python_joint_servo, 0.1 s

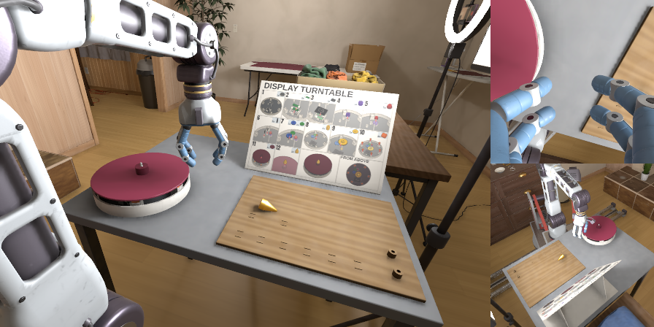R joints -12 -9 109 -2 78 62, 647 64 890, 4 -3 -100, 65 -76 5, 41, tips 19 -29 147, 18 29 147, -18 28 146, -18 -28 146. Torso joints 62. Base. Camera 246 -306 1168, 75 47 -48, 55 -83 5
arm.servo_j([-0.206, -0.160, 1.904, -0.037, 1.365, 1.075])
arm.gripper.move(0.041)
arm.move_thumb(0.019, -0.029, 0.147)
arm.move_index(0.018, 0.029, 0.147)
arm.move_middle(-0.018, 0.028, 0.146)
arm.move_ring(-0.018, -0.028, 0.146)
torso.move(0.062)
base.move(0.000, 0.000, 0.000)

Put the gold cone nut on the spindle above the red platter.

arm.servo_j([-0.136, -0.154, 1.903, -0.031, 1.354, 1.283])
arm.move_thumb(0.019, -0.028, 0.147)
arm.move_index(0.018, 0.028, 0.147)
arm.move_middle(-0.018, 0.028, 0.147)
arm.move_ring(-0.018, -0.028, 0.147)
